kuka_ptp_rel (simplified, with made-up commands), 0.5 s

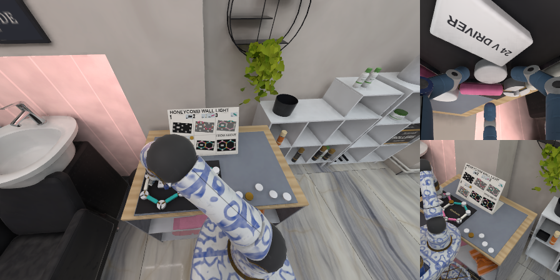R joints -60 40 -11 109 -17 4 -26, 436 412 40, 39 27 -88, -14 96 23, 62, tips 0 -38 147, 34 20 146, -34 19 146. Torso joints 505. Base. Head -4 47. Camera 19 145 749, 68 -5 -73, -7 -100 0

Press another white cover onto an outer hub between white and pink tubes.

PTP_REL {A1 0.34, A2 0.04, A3 0.41, A4 -0.30, A5 -0.04, A6 0.55, A7 -0.10}
GRIP(25.7)
SET_thumb({thumb_x 0.0, thumb_y 14.0, thumb_z -3.1})
SET_index({index_x -16.7, index_y -10.1, index_z -4.0})
SET_middle({middle_x 16.1, middle_y -9.5, middle_z -4.1})
